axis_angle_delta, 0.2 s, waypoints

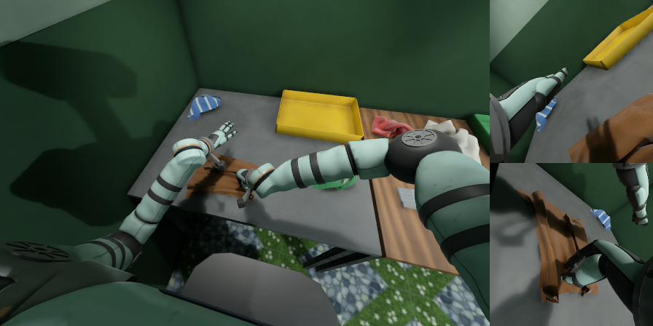R 412 111 809, 0 0 -100, 71 71 0, 7, tips 13 29 105, 17 49 105, 4 49 105. L 518 207 886, 36 -12 -92, -93 4 -37, 25, tips 47 -87 62, 22 -121 81, 4 -129 86. Base. Head 14 49. Camera 121 21 1381, 56 16 -81, 25 -97 -2

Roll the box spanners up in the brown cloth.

right position: 0.0 0.0 -0.8; rotation: 0.56 -0.63 0.54 0.1; thumb: 0.0 0.0 -0.1; index: 0.0 0.0 0.0; middle: 0.0 0.0 0.0
left position: 0.5 0.3 0.2; rotation: 0.08 -0.78 -0.63 0.6; thumb: -0.1 0.0 0.0; index: 0.0 0.1 0.0; middle: 0.0 0.0 0.0
base: 0.0 0.0 0.0
head: -0.1 0.0
